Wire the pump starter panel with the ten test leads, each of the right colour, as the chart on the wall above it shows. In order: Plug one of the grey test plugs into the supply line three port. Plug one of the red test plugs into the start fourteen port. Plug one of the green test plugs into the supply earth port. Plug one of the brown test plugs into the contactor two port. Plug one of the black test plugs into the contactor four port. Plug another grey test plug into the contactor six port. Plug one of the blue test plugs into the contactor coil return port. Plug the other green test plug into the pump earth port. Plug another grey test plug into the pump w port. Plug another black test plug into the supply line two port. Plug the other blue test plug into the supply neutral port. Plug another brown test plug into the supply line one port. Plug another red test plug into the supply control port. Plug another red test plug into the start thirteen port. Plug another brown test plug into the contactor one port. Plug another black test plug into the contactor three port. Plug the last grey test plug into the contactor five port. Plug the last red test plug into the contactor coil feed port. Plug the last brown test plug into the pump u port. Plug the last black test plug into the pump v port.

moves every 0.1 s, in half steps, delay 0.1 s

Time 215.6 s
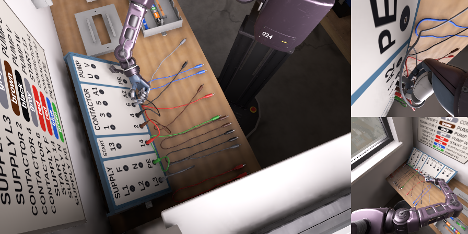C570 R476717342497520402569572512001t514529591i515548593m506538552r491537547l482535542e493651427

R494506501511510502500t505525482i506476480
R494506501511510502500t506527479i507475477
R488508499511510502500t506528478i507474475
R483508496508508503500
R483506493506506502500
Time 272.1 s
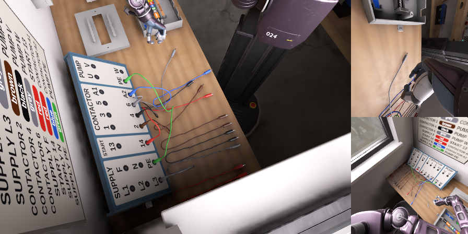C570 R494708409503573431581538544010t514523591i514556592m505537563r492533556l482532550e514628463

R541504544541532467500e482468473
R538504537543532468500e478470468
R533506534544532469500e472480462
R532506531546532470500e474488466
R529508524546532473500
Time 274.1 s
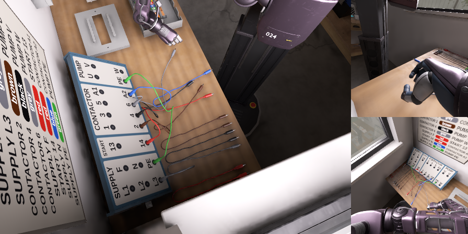C570 R515721426541586530571491430010t514523591i514556592m505537563r492533556l482532550e499626441

hold
R501500498
hold
R499500497
R499500497
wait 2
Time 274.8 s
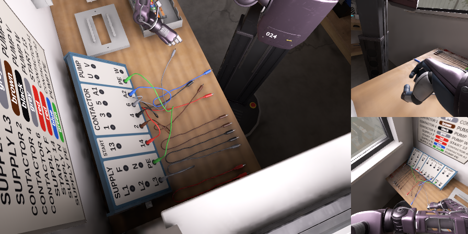C570 R515721425540586530571491430010t514523591i514556592m505537563r492533556l482532550e499626441

R513466499e514476519
R521434494500496500500e525452528
R509428468500482500500e518458517
R486448441500468500500
R464490421500460500500
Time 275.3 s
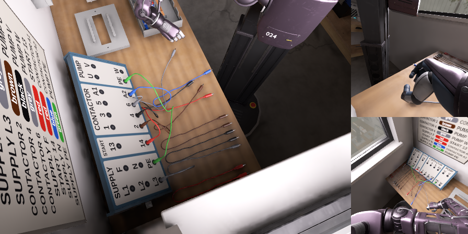C570 R517712424539587532574491434010t514523591i514556592m505537563r492533556l482532550e502619445

R455530420501460498500
R463560437501470498500
R479570460502480501500
R492548483501490503500
R499520494499496502500
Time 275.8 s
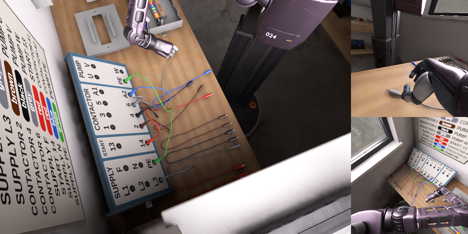C570 R508719408529586542590491457010t514523591i514555592m505537563r492533556l482532550e495634433

hold
hold
hold
R512526518500496500500
R525552535500492500500
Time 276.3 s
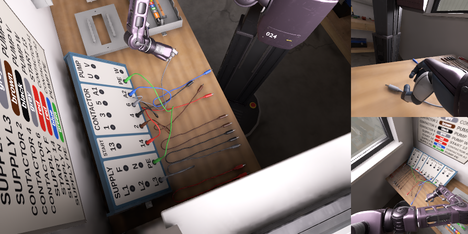C570 R507721407528586542591491459010t514523591i514555592m505537563r492533556l482532550e494636432

R527562539500492500500
R519556529
R512546518
R509536508
R503520502
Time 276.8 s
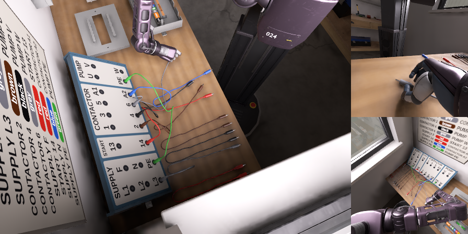C570 R512734415526586543592491463010t514523591i514555592m505537563r492533556l482532550e494642429

R503508499
hold
Rt500504500i501495500
hold
Ri500495500
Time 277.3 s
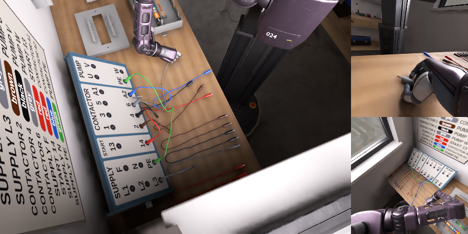C570 R512737415526586543592491463009t515524590i515555592m505537562r492533556l482532550e494644428

Rt499502500i500495500
Ri500499500
R501500498t500502498i501495497r500500499
Rt501513493i503485491m500500498r500500498l500500498
Rt503522486i505478484m500500497r500500497
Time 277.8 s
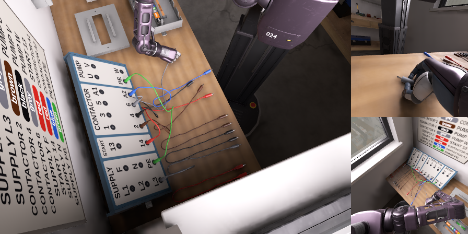C570 R512737415526586543592491463003t515527590i515550592m505537562r492533556l482532550e494644428

Rl501500498
Rt502518490i503484489m500500497r500500497l501500498
Rt501513493i502487492
Rt501510495i502490494m500500497r500500498l500500498
Rr500500498l500500498
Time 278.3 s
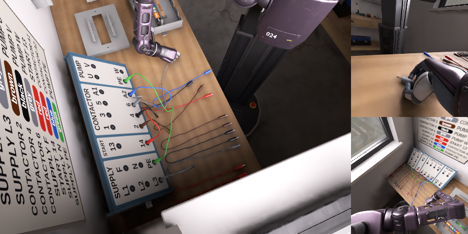C570 R512737415526586543592491463002t515528590i516548591m505537558r492533552l483533547e494644428

Rm500500498r500500498
Rm500500498r500500498l500501498
hold
Rm500500498r500501498
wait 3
R500470500499496502500
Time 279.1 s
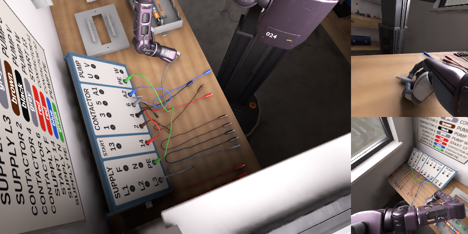C570 R512737415526586543592491463002t515528590i517548591m505537553r492534548l482534544e494644428

R496440502496490507500m500501499r499501499l500501499
R491420503491476518500
R487422506485464526500
R482432502481454528500
R478442500481450526500t502511494r500501500l500501500e521444533
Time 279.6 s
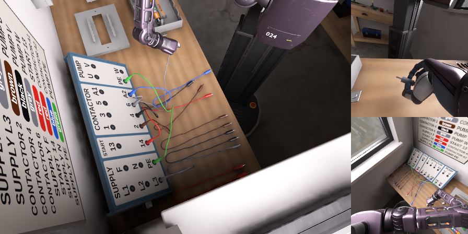C570 R508721416502593538599504485002t515528590i517548591m505538552r491535547l482535543e496627436

R473452497480448523500e521456530
R472460496478446519500
R471466493476446515500
R470470487472446513500
R468474483470446509500
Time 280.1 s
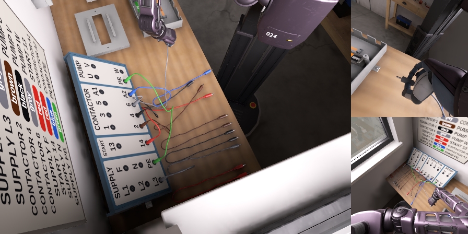C570 R501712415477596516595519524002t515528590i517548591m505538552r491535547l482536543e501619442

R466478482467448502500
R464482479465450498500
R463484476460454495500
R463488473458454494500
R461492472455458492500
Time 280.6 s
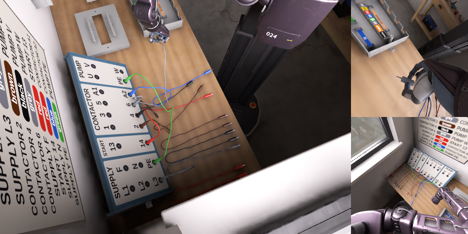C570 R491706408479594471576534555002t515528590i517548591m505538552r491535547l482536543e506614448

R459496468453460491500t502512494i501488493r500501500e504530519
R458498465452462490500e499540516
R459502461449464490500t502514492i502486491
R457506457449466490500t502517490i503484489
R452512454448470492500t503519488i504483487
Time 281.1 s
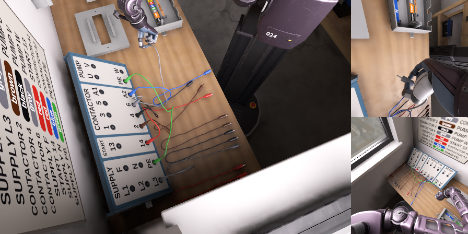C570 R482706399500576435563550560002t516528590i516547591m505538552r491536547l482536543e506620451

R448520449448472492500t503521486i505481485
R441530444457478493500t503523484i505479483
R438538442467482495500
R443540453482490498500t502522485
R454538465
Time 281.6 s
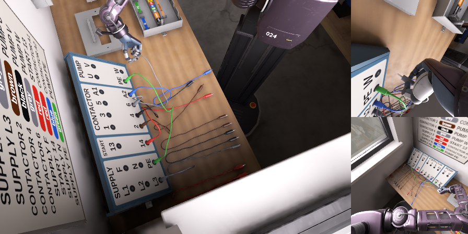C570 R467713384521547414556567550001t517529590i516548591m505538552r491536547l482536543e495637435

R473524482
R492508494501502503500
Rt502520486i505480484r500500499
Rt501516490i504484488l500500499
Rt500512494i503487492m500501499r500501498
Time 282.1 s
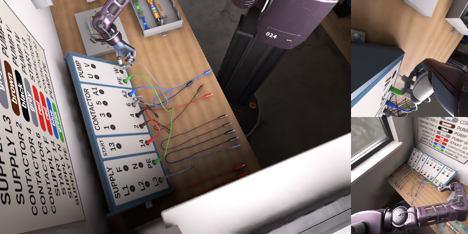C570 R463716382520547414555567549001t517529590i515548591m505538552r492536547l482536543e494640430

Rt499509495i502490494m500500499r500501499
hold
Rt500510495m500500501r500500501
hold
hold
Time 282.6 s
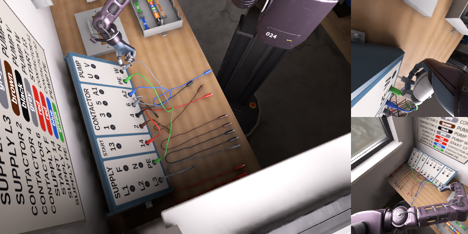C570 R463716382520547414555567549002t515528590i517548591m505538552r492537546l481536542e494640430

R503500499
R501502498499502504500
R498506496501504510500
R498506496499504512500
R497504498500502507500
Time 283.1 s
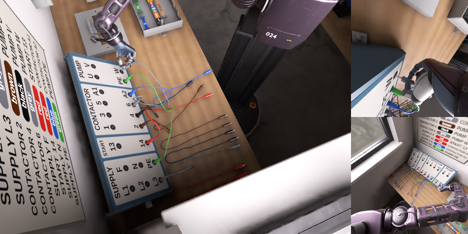C570 R462717382516548414553570548003t515528590i517547591m505539552r492537547l481536542e494639431

R497504498
hold
R499502497
R497504498t503513493i501488492m500499500l500500501
Rt503516491i502485490
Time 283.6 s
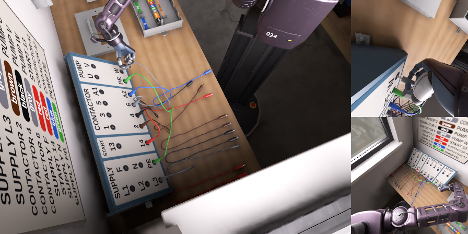C570 R462718382515548413552571548002t514528590i517547591m505538553r492537547l481536542e494640430

R501498498t504518490i503483488
hold
Ri503484489
Ri504484489
hold
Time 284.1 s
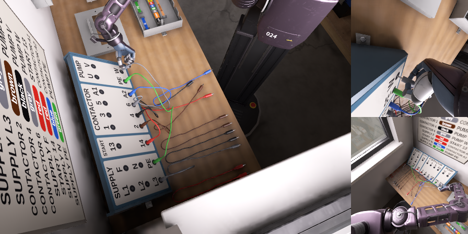C570 R462718382515548413552571548002t514528590i516547591m505538553r492537547l481536543e494640431

hold
R504498498t503513493i502488492m500501499r500500499l501500499
R506496499t503514493i503487492
R507496500499498497500i502488492
R507498497497496493500t502511495i501490494
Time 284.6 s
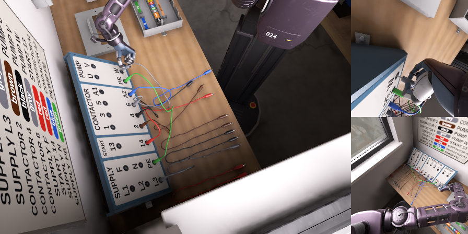C570 R462717382515548413552571548002t515528590i516547591m505539552r492537546l482536542e494639431

R505500496497494493500m500499501l500500501
R502502497r500500501
R499502497
R499502497
R499502497
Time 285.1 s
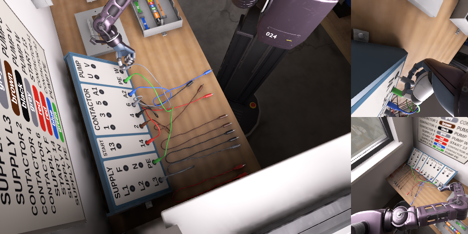C570 R462718381519546413553569549002t515528590i518547591m505538553r492537547l481536543e493641428

R498504496t503514493i501488492
R495504497t503516491i501485490
R501500498t504518489i502484488
R503498499t505519489i504483488
hold
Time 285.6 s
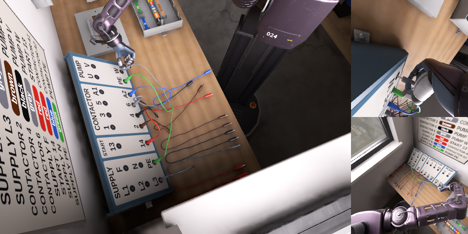C570 R462718381519546413553570549002t515528590i516547591m505538553r492537547l481536543e493641428

hold
hold
hold
Rt503520487i504482486
Rt503522486i505480484
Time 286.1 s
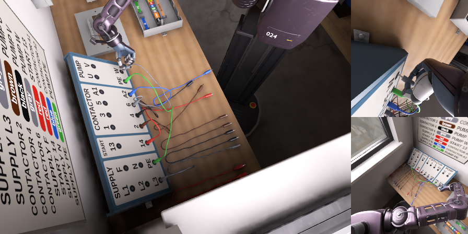C570 R462718381519546413553570548001t516528589i516547591m505538553r492537547l481536543e493641428

Rt503523485
hold
Ri505479483
R504496498
R507494500
R507494500t503521486i505480484
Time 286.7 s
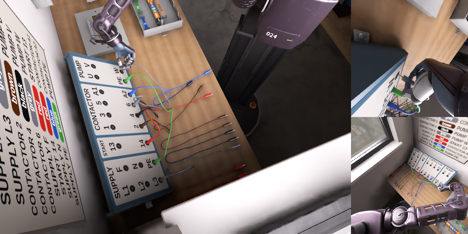C570 R462718381519546413553570548001t516529589i516547591m505538553r492537547l481536543e493641429

Rt503517490i504483488m500501499r500500499
Rt502513494i503487492l500500499
Rt501509496i502490494
hold
Rt500510495
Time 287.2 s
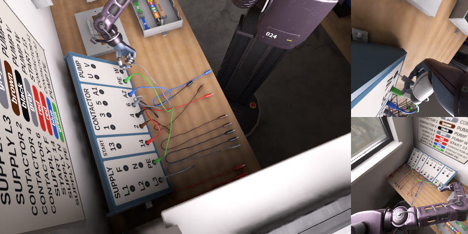C570 R463717382519546413553570548002t517528590i516547591m505539552r492537546l481536542e494640430

hold
R504498501
R506498502
hold
R503498499
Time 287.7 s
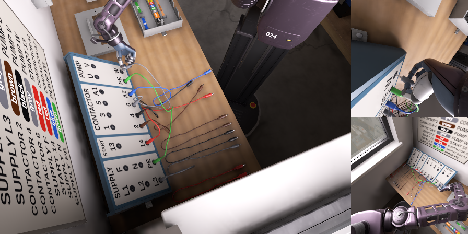C570 R463717382519546413553570548003t516528590i517547591m505539552r492537546l481535542e494640430

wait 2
R504498498502502501500
R504500493506506502500
R507502490509510501500
R508504488512512501500
R507504490511510502500
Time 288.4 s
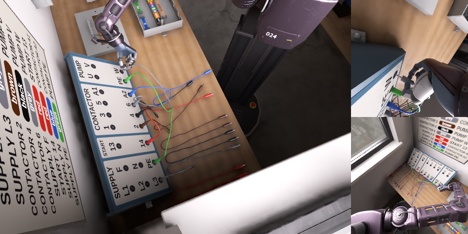C570 R463717381516549414554568549003t516528590i517547591m505539552r492537546l481535542e494639431

R503502492
R499502494
R498502496
R499502497
R498502499
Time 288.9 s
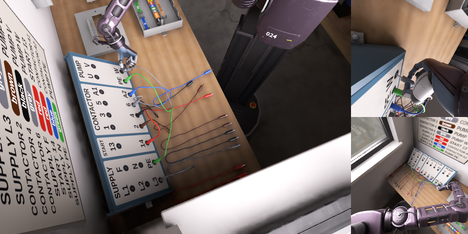C570 R463719379512553416556566549002t516528590i517547591m505539552r492537546l481535542e494639431

R499502497
R499502497
R499504497
R497504498
R501498498t503514493i501487491m500499501r500500501l501500501
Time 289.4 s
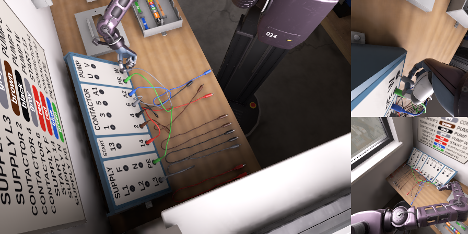C570 R463719379512553416556567549002t515528590i517547591m505539552r492537546l481535542e494640430

Rt504515492i502485489
Rt503517491i502484489
Ri503484490
R503500499
hold
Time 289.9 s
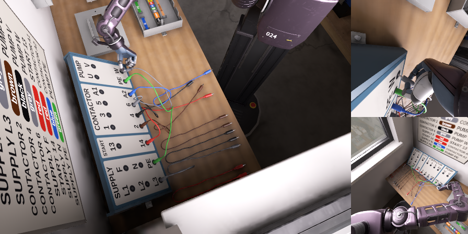C570 R463719379511553416556567549002t516528590i516547591m505538553r492537547l482535543e494640430

Rt503519489i504482487
R502500501t504522487i505481485
R499498502499500497500t504524485i505479482
R497498505t504525484
R497500505i506478482
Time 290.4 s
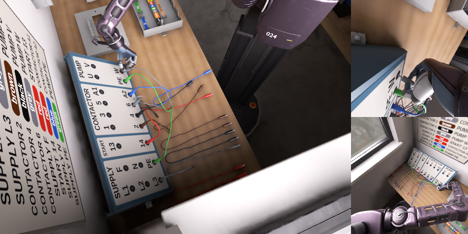C570 R463719380512553416556566549001t515528590i515547591m505538553r492537547l482535543e494640430

R497500505
R497500505
R496500507
R496500507
R495500504
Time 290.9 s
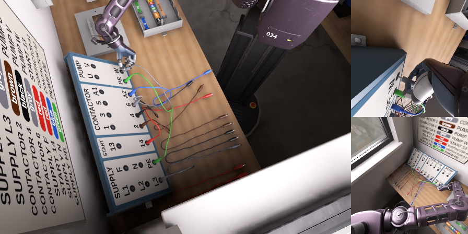C570 R462719381512552416557566549001t514529590i515547592m505538553r492537547l482535543e494640429

R496500502502500501500
hold
hold
hold
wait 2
R496504499t506525481i506477479
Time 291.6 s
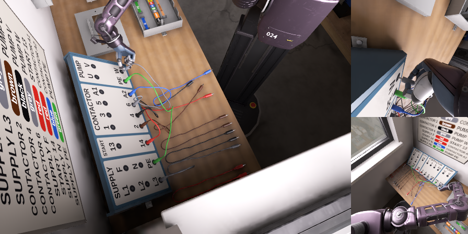C570 R462719381512553416556566550001t514529591i515547592m505538553r492537547l482535543e494640429

R492508497t506526480i507476478
R489508495502502501500
R483508493503504502500
R479510491505506503500
R481512490
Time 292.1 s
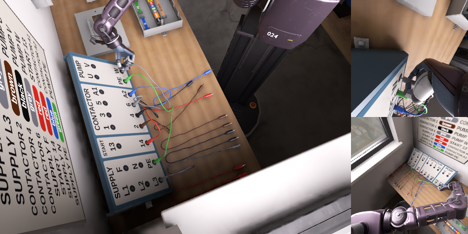C570 R460719381511554416557566550001t513530590i515548592m505538553r492537547l482535543e493641427

R479512488502504504500
R476514486t506524482i507474478
R474516485502502504500
R477514485
hold
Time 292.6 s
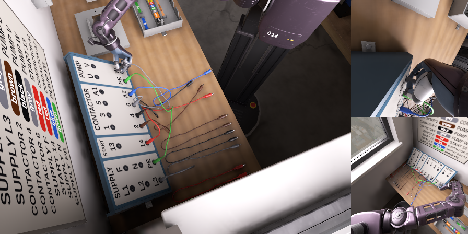C570 R457721380508556417556566550000t512532588i515551592m505538553r492537547l482535543e492643424

R486506488
R499502494498500499500t507523483i507471477
R511496502497498498500
R513496502
hold
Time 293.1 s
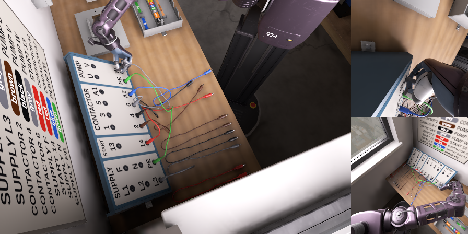C570 R458721380509554417557566549000t513532589i515550592m505538553r492537547l482535543e493642425

R510496499t505522484i506474479
Rt506524481i507472476
hold
R504498501
Ri507472477
R504498501
